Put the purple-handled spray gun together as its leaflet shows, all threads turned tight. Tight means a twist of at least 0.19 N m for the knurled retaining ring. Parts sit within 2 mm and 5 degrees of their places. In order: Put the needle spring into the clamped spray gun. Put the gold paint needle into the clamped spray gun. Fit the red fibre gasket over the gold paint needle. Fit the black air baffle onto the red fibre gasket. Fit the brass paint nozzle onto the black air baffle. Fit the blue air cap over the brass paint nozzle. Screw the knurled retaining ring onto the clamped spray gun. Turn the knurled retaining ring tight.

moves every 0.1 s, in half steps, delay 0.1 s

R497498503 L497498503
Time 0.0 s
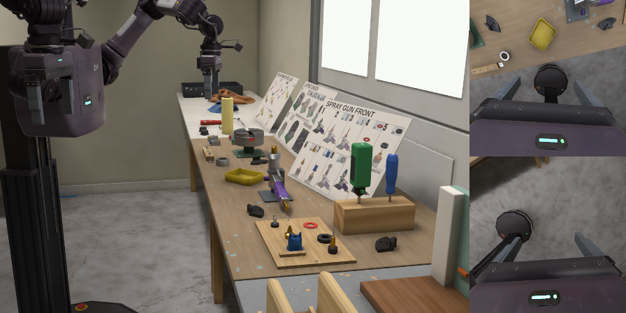C514 R404540495500600500484500401110e387461574 L478549640500600500484500401110e426474697

R497494503 L497494503
R499482504e501484498 L499482504e503486497
R499466504e503466497 L499468504e503468497
R497452503e501458498 L497456503e502458494
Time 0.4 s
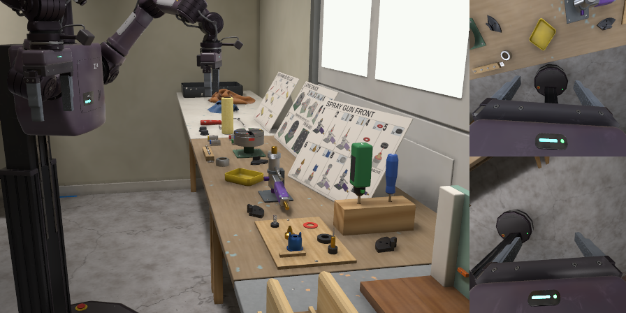C514 R404536495500600500484500401110e386457574 L479545640500600500484500401110e426470697

R497446503e496458499 L497446503e499458491
R499450502e497460497 L497450501e501460492
R499458502e501462496 L497460501e502462494
R497460501e503462497 L499462502e503462497
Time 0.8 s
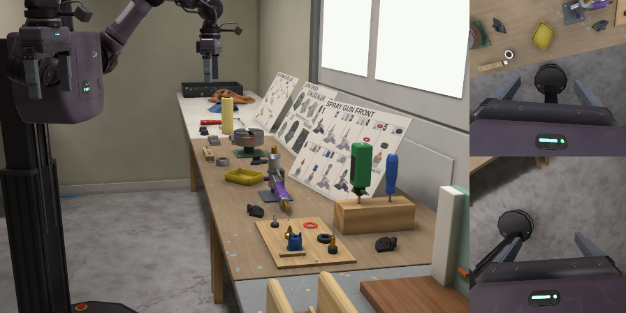C514 R404527495500600500484500401110e386450574 L478536640500600500484500401110e425463696

R497460501e503460499 L499460504e503462497
R499458504e501460498 L497458503e503462497
R498460506e503462499 L497460503e503462497
R497468503e508464497 L499470504e507464498
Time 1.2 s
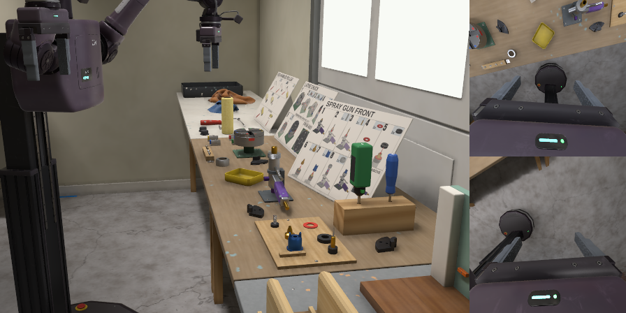C514 R404517495500600500484500401110e386439574 L478526640500600500484500401110e425452696

R497484501e510476497 L499486504e507478498
hold
hold
hold
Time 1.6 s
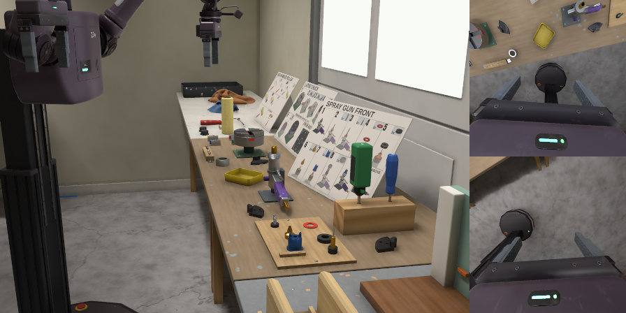C514 R404515495500600500484500401110e387436574 L479524640500600500484500401110e426449697

hold
R496496505
B503496503
B509489510
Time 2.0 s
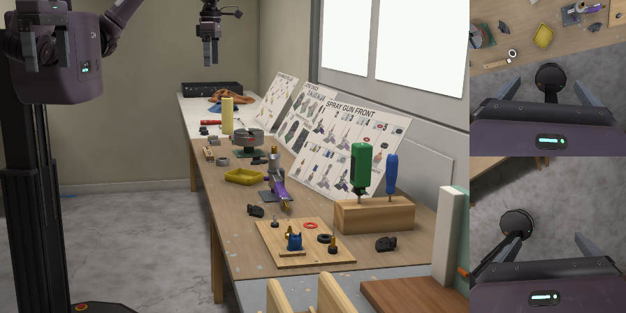C514 R405515495500600500484500401110e387436574 L478524641500600500484500401110e426449696

B517480519
B524472526
B531464532
B536458538
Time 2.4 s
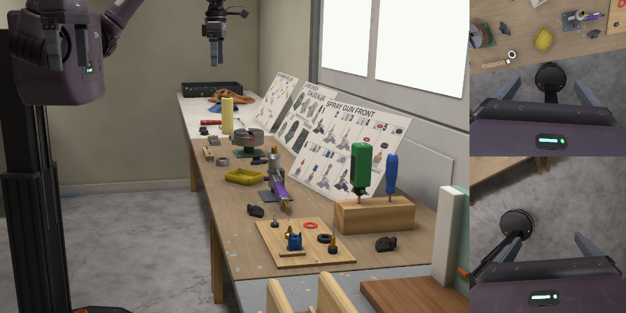C514 R424515487500600500492500400110e400436563 L486524638500600500492500400110e430449688

B539454543
B541453545
B542452545
B541453544
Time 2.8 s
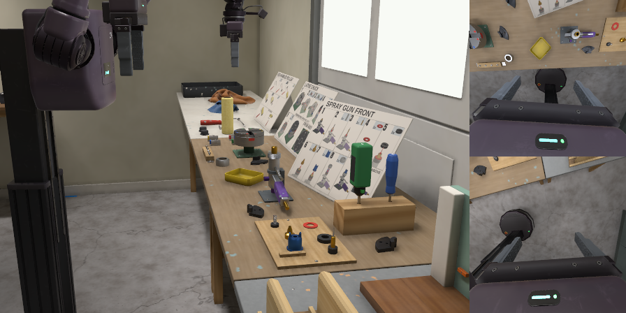C514 R459515474500600500505500400110e425436548 L500524632500600500505500400110e437449676

B539456542
B536460538
B530465532
B523472526
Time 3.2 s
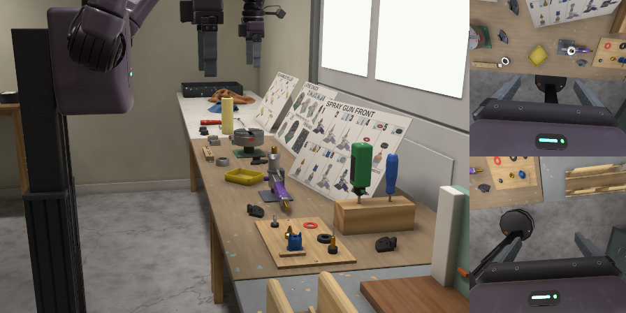C514 R491515468499600500517500401110e448435538 L514524630500600500517500401110e445449666

B516480518
B509489510
hold
hold
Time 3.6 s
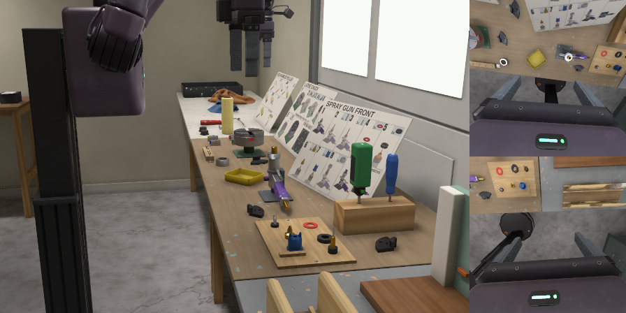C514 R500515467500600500521500402110e455435535 L517524629500600500521500402110e447448664

hold
hold
hold
hold
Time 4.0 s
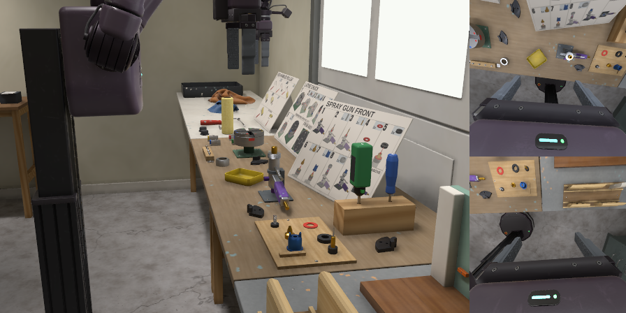C514 R500515467500600500521500402110e455436535 L517524630500600500521500402110e448449663

hold
hold
hold
B500499500
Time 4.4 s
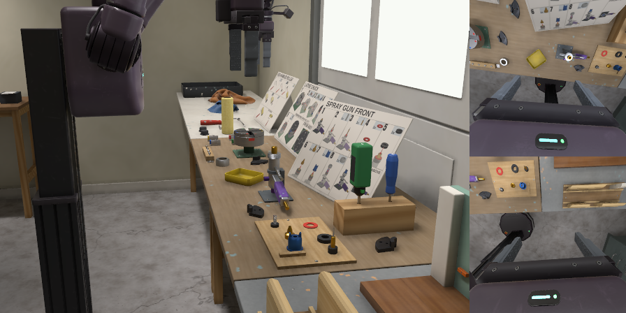C514 R500515467500600500521500402110e455435535 L517524630500600500521500402110e447449663

L497500501 B500494501
B500487501
B500480502
B501474503
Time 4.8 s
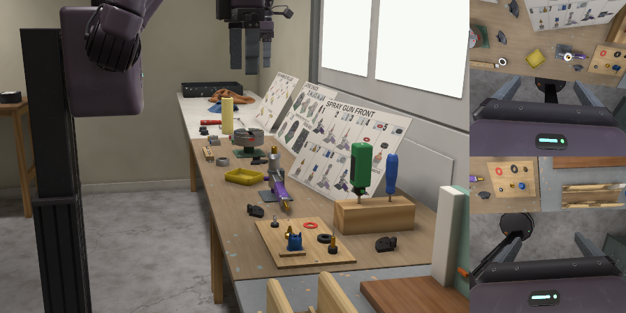C514 R501515464500600500521500402110e456436530 L518524626500600500521500402110e448449658

B501467504
B501461504
B501456505
B501452506
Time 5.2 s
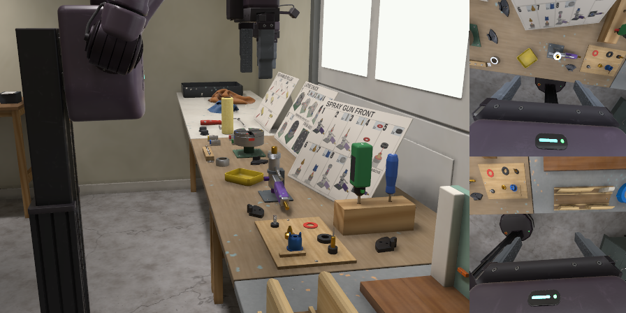C514 R507515448500600500522500403110e461436515 L521524611500600500522500402110e451449643

R499500497 B501449506
B501446506
B501443506
B501442506
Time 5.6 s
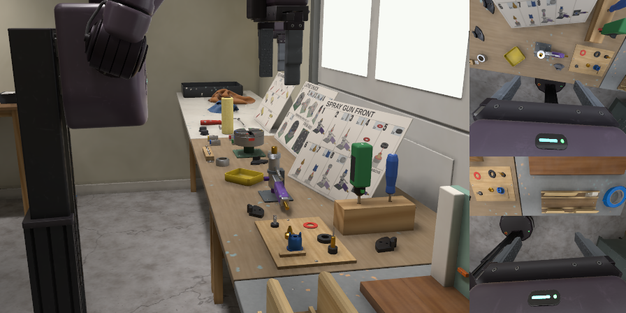C514 R514515430500600500524500403110e466436498 L525524593500600500524500403110e454449627

B501441507
B501441507
B501442506
B501445506
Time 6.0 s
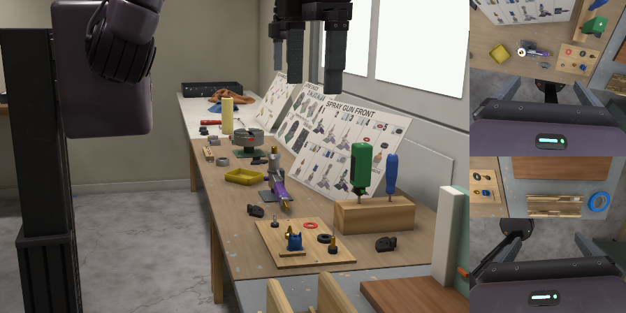C514 R524515403500600500526500403110e475436469 L532524567500600500526500403110e461449596

B502448506
B501452506
B501456505
B501461504
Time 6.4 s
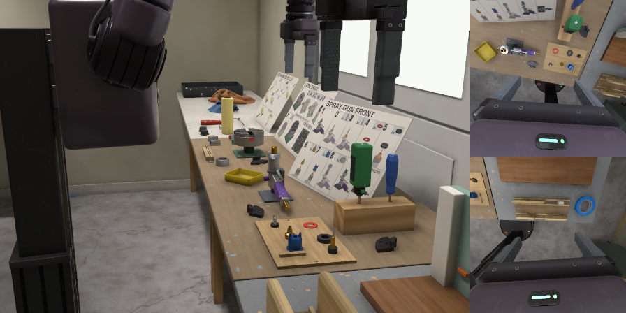C514 R532515385500600500528500404110e482436449 L537524548500600500528500404110e465449577

B501467504
B500473503
B500479502
B500486502
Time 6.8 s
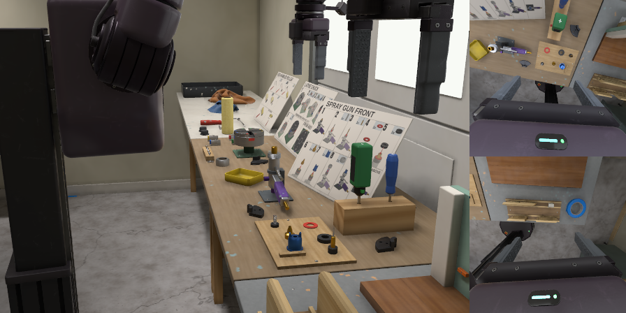C514 R537515373500600500529500404110e486435438 L540524537500600500529500404110e468449565

B500493501
hold
hold
hold
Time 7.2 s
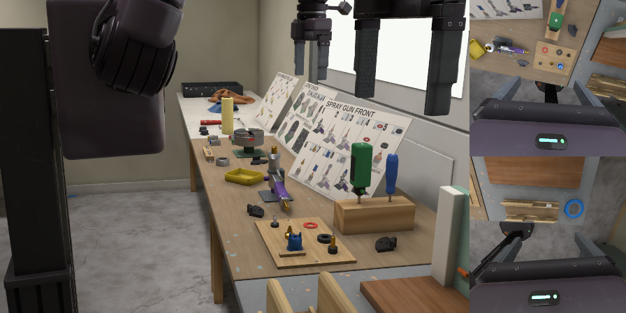C514 R537515373500600500529500404110e487435436 L541524536500600500529500404110e468449564

hold
hold
L496508499
L495522502
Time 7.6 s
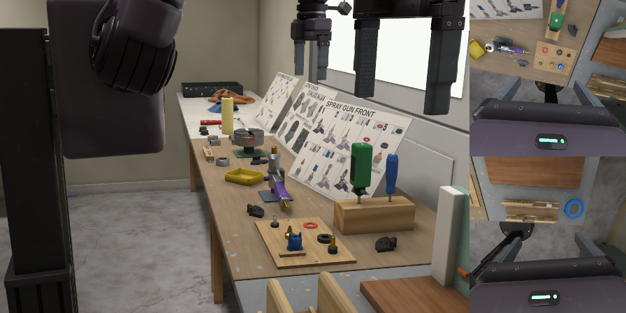C514 R538515372500600500529500404110e487436436 L541525536500600500529500404110e469449564

R496496505 L492544505
L486564508
L482582508
L478592507500502500500
